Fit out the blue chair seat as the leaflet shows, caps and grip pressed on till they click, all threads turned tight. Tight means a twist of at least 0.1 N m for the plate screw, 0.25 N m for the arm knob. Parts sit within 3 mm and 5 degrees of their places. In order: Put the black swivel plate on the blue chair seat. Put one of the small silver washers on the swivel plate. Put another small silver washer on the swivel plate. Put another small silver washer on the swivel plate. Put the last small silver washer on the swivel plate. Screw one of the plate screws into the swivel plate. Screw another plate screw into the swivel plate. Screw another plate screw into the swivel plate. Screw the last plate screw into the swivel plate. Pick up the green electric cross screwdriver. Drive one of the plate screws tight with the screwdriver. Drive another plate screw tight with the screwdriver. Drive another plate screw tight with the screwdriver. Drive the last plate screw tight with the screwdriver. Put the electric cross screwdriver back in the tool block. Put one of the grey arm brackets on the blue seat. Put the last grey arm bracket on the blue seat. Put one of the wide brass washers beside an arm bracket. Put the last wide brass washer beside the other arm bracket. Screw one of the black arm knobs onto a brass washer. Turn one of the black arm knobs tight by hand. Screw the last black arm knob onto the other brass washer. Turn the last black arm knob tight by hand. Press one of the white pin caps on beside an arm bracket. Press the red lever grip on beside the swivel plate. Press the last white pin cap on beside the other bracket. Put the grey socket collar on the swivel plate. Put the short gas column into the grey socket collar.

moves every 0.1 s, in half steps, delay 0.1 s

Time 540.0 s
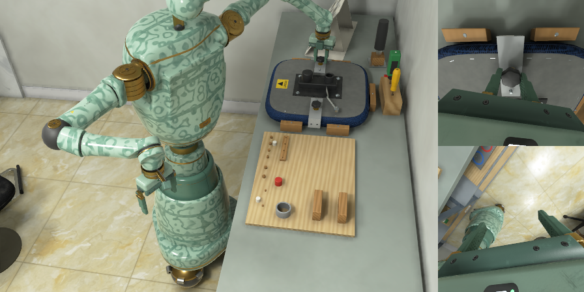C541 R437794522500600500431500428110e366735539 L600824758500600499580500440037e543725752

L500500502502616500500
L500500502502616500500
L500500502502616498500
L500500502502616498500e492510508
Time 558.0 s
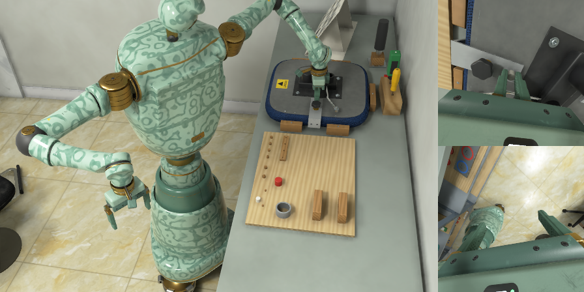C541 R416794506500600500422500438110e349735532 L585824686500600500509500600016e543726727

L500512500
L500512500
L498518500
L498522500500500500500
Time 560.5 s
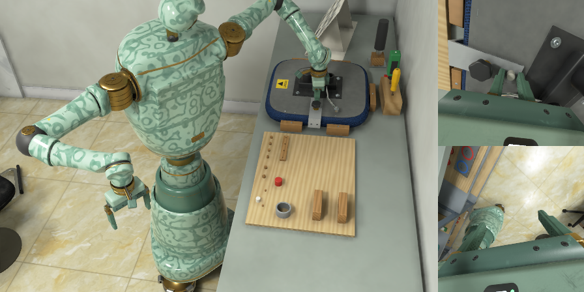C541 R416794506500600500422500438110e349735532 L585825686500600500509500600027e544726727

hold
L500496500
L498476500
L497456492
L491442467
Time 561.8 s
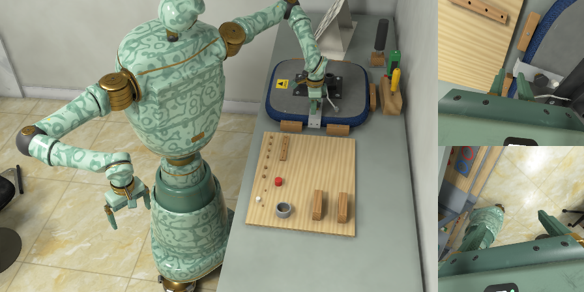C541 R416794506500600500422500438110e349735532 L573814645500600501509499600027e561736710

L451522386e550554407
L448524388
L444522389
L440524391
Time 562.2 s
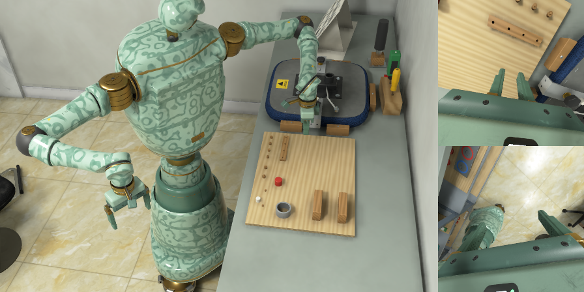C541 R416794506500600500422500438110e349735532 L564818624501600500509500600027e569745694

L438524391
L434524394
L430522396498500502500
L429522402
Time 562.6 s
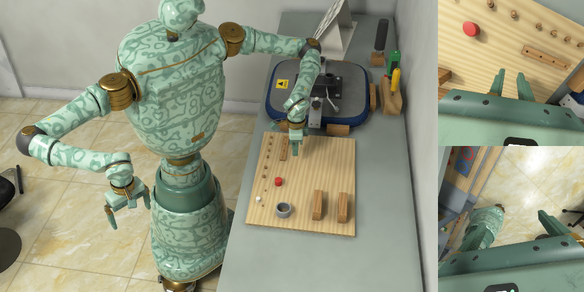C541 R416794506500600500422500438110e349735532 L551824601501600501509499600027e572755669

L432520410
L445516427
L461510451
L480506476
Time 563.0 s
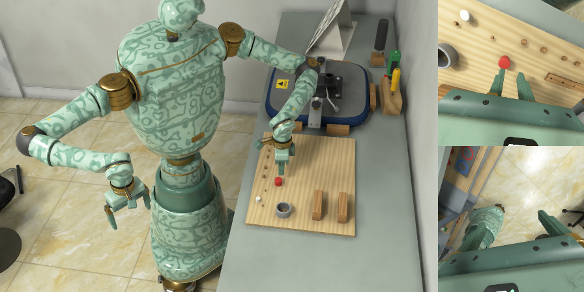C541 R416794506500600500422500438110e349735532 L536828581500600501509499600027e567762644

hold
hold
hold
hold
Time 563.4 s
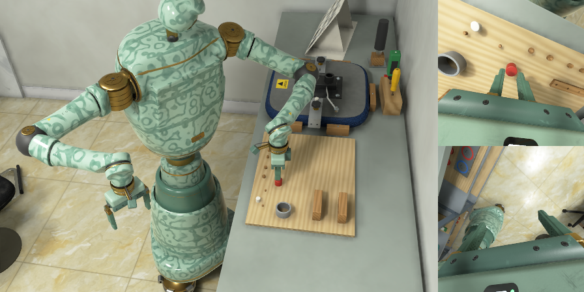C541 R416794506500600500422500438110e349735532 L535829579500600500509500600027e566763643

L500498500500500500513
hold
hold
L502510502
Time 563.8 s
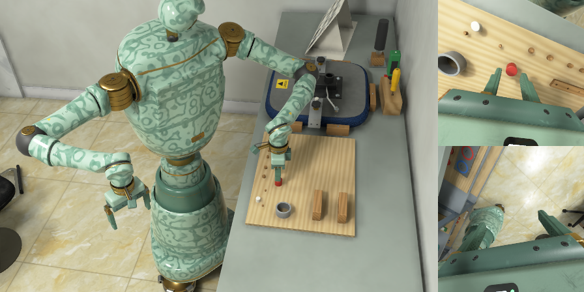C541 R416794506500600500422500438110e349735532 L535829579500600500509500600040e566763643

L502528504
L504540504
L504542502
L502528502
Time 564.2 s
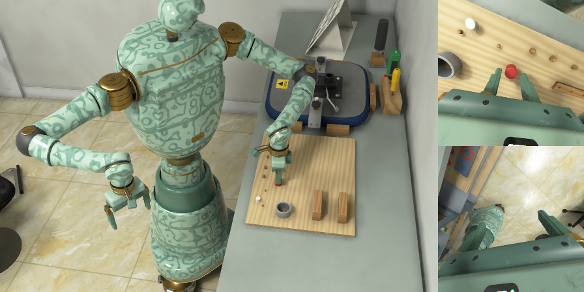C541 R416794506500600500422500438110e349735532 L536835579500600500509500600040e565766644

L498512502
hold
hold
L500500500500500500460
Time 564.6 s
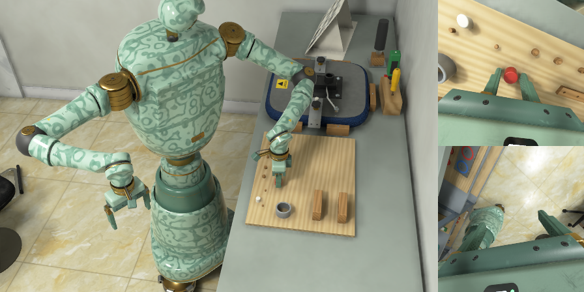C541 R416794506500600500422500438110e349735532 L536838580500600500509500600040e565767644

hold
hold
hold
L500494502
L505474508
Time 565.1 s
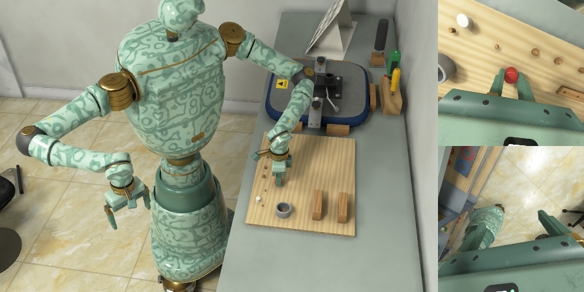C541 R416794506500600500422500438110e349735532 L536838580500600500509500600027e565767644

L516454521
L539446551
L562448581
L577458599
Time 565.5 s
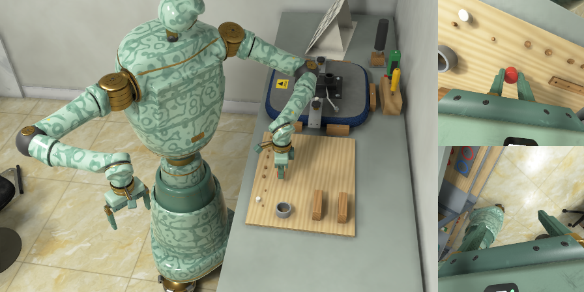C541 R416794506500600500422500438110e349735532 L540830585500600500509500600027e568762650

L584466609
L584472611
L582474611
L584474611
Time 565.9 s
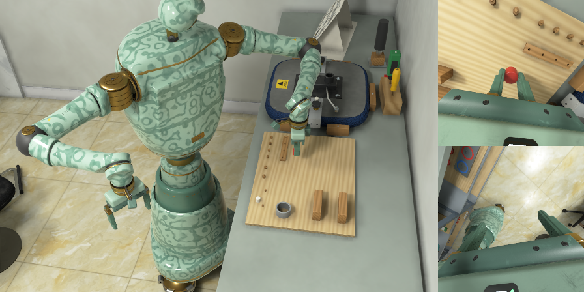C541 R416794506500600500422500438110e349735532 L557822606500600499509501600027e572753676

L586474611
L584474609
L584474609502500498500
L584474609
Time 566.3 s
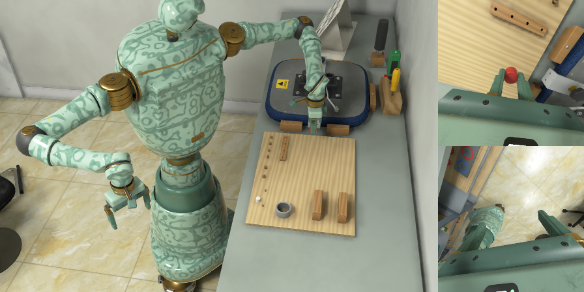C541 R416794506500600500422500438110e349735532 L575817629499600500509501600027e567743699

L584472609
L582474607
L578476601
L562480583
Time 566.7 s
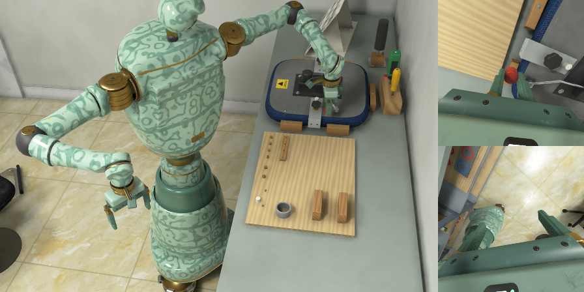C541 R416794506500600500422500438110e349735532 L595811654500600500509500600027e558732714

L543484558
L523492530
hold
hold
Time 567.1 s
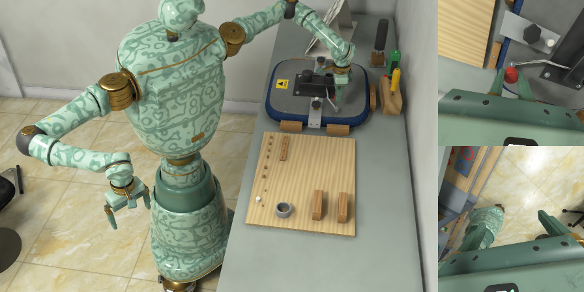C541 R416794506500600500422500438110e349735532 L603808665500600500509500600027e556731716

L498500500
hold
L498502500
L498518500
L498534502
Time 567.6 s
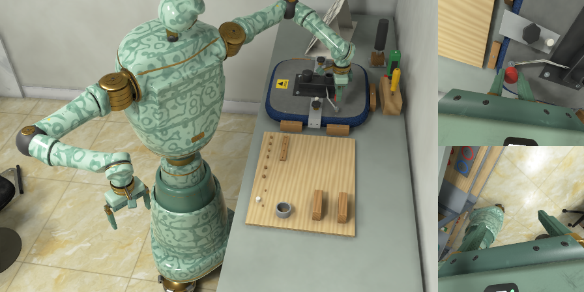C541 R416794506500600500422500438110e349735532 L602808665500600500509500600027e556731716

L498536502
L498530500
L498522500
L500514500
